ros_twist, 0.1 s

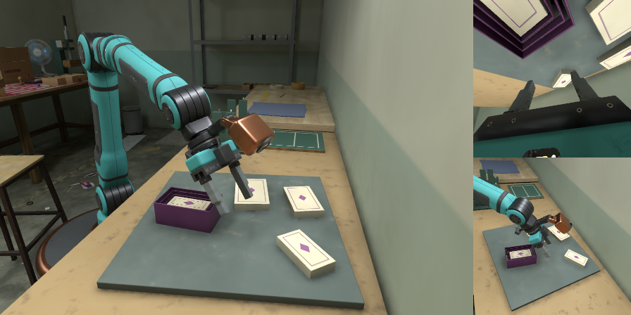R 634 -521 102, 50 -30 -82, 52 85 1, 71. Camera 699 -1070 421, -10 92 -37, 99 11 0

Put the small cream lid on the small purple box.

twist: {linear: {x: 0.192, y: -0.081, z: -0.022}, angular: {x: -0.02, y: -0.04, z: -0.66}}
gripper: {position: 0.071}
